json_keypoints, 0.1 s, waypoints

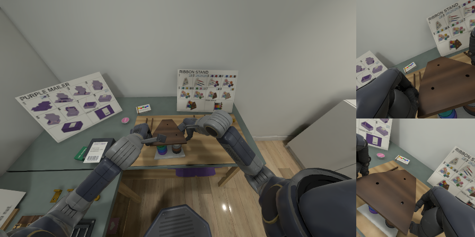R 433 -95 162, -3 22 -97, 99 12 0, 11, tips 12 28 124, 15 65 125, 7 43 73, -10 41 65, -21 40 59. L 442 69 168, 23 -18 -96, -97 -8 -22, 0, tips 21 -44 80, 17 -47 124, 6 -44 75, -10 -40 66, -23 -38 59. Base. Camera 111 -12 640, 67 -10 -73, -15 -99 0
{"right": {"points": [436.2, -121.9, 278.5, 417.4, -96.9, 161.6, 448.5, -93.1, 161.6], "thumb": [11.6, 27.7, 123.7], "index": [15.0, 64.9, 125.0], "middle": [6.7, 43.2, 72.8], "ring": [-10.1, 40.5, 64.7], "little": [-21.0, 39.6, 58.6]}, "left": {"points": [414.1, 89.7, 282.5, 431.9, 67.7, 165.4, 451.3, 69.4, 169.8], "thumb": [21.3, -44.1, 80.2], "index": [17.3, -47.3, 124.2], "middle": [5.9, -43.6, 74.7], "ring": [-9.8, -40.3, 66.0], "little": [-22.7, -38.5, 59.4]}, "base": [0.0, 0.0, 0.000]}

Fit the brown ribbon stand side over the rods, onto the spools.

{"right": {"points": [435.5, -117.0, 278.1, 416.0, -91.6, 161.5, 446.1, -87.5, 161.3], "thumb": [14.9, 28.7, 124.2], "index": [14.7, 64.8, 124.8], "middle": [6.6, 43.3, 73.0], "ring": [-9.9, 40.5, 64.4], "little": [-21.1, 39.6, 58.3]}, "left": {"points": [413.5, 85.3, 279.7, 429.8, 62.5, 162.5, 449.3, 64.0, 166.7], "thumb": [21.0, -43.9, 79.8], "index": [17.0, -46.6, 123.9], "ring": [-10.2, -40.5, 65.6], "little": [-22.7, -38.5, 59.3]}, "base": [-0.2, 0.2, 0.000]}
